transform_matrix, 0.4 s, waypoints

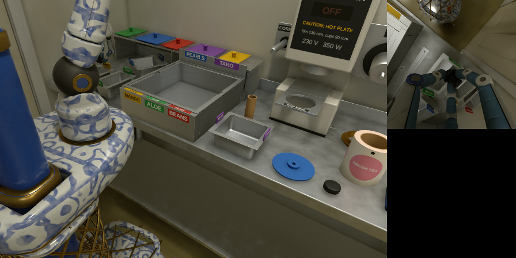R 385 206 1052, -4 14 -99, 0 99 14, 19, tips 0 -20 146, 15 8 147, -13 7 147. Base. Camera -428 -531 1425, 77 31 -56, 40 -92 5
matrix: -0.999 0.004 -0.043 0.385 -0.002 0.990 0.139 0.206 0.043 0.139 -0.989 1.052; gripper: 0.019; thumb: 0.000 -0.020 0.146; index: 0.015 0.008 0.147; middle: -0.013 0.007 0.147
base: 0.000 0.000 0.000

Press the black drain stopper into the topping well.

matrix: -0.999 0.003 -0.041 0.384 -0.002 0.991 0.133 0.206 0.041 0.133 -0.990 1.052; gripper: 0.004; thumb: 0.000 -0.013 0.144; index: 0.004 0.003 0.141; middle: -0.002 0.001 0.141
base: 0.044 0.034 -0.160
